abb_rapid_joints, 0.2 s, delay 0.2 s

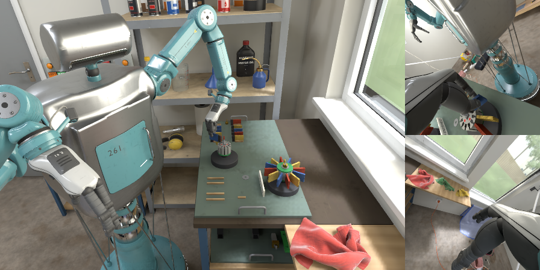R joints 81 58 -30 135 79 -115 60, 390 -266 1178, 0 0 -100, 100 0 0, 96, tips 15 -12 123, 21 106 124, 4 106 125. L joints -6 133 -54 125 9 42 25, 202 401 941, 0 -3 -100, -9 100 -3, 0, tips 15 -38 124, 16 -54 126, 6 -45 63. Torso joints 317. Base. Camera 770 -412 1541, -52 68 -52, 81 58 -6
T_ROB_R: MoveAbsJ [80.6,57.8,-29.9,134.9,79.0,-115.4,60.4], vmax, fine, tool0;
T_ROB_R: g_MoveTo 96.0;
T_ROB_R: Set_thumb [15.0,-12.0,123.1];
T_ROB_R: Set_index [21.2,105.6,124.3];
T_ROB_R: Set_middle [4.0,106.3,125.3];
T_ROB_L: MoveAbsJ [-6.2,133.0,-53.9,124.9,9.4,42.0,25.0], vmax, fine, tool0;
T_ROB_L: g_MoveTo 0.0;
T_ROB_L: Set_thumb [14.9,-38.4,123.9];
T_ROB_L: Set_index [16.4,-54.3,125.5];
T_ROB_L: Set_middle [6.3,-44.9,63.1];
Set_torso [317.0];
Set_base [0.0,0.0,0.0];

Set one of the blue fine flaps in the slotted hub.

T_ROB_L: MoveAbsJ [-5.3,132.4,-54.7,125.2,9.6,41.4,24.2], vmax, fine, tool0;
T_ROB_L: Set_thumb [15.9,-47.4,120.9];
T_ROB_L: Set_index [17.4,-44.1,121.5];
Set_base [0.1,0.1,0.0];
